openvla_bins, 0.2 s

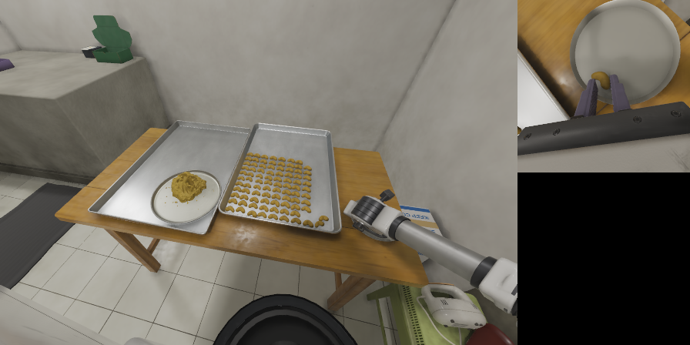R 357 161 673, 38 28 88, 75 46 -48, 21. Base. Camera 616, 0 -72 -70

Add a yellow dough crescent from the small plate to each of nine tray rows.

130 130 134 128 127 127 49 128 128 128
